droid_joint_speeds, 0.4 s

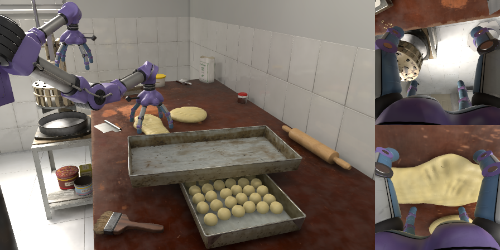R joints 46 2 50 42 -119 36, 730 -283 26, 0 0 -100, 100 6 0, 195, tips 0 -118 173, 114 0 176, 0 114 176, -114 0 176. L joints 70 -5 44 57 -154 145, 773 227 287, -1 9 -100, -19 -98 -9, 195, tips 0 110 179, 110 0 179, 0 -110 179, -110 0 179. Camera -499 -1067 621, 84 39 -39, 42 -91 0

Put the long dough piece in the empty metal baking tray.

[0.00, 0.00, -0.03, -0.03, 0.05, -0.03, 0.00, 0.000, -0.020, -0.006, 0.045, 0.000, -0.016, 0.000, 0.044, -0.015, -0.041, 0.000, -0.014, 0.00, 0.00, 0.00, 0.00, 0.00, 0.00, 0.00, 0.000, 0.000, 0.000, 0.000, 0.000, 0.000, 0.000, 0.000, 0.000, 0.000, 0.000, 0.000]
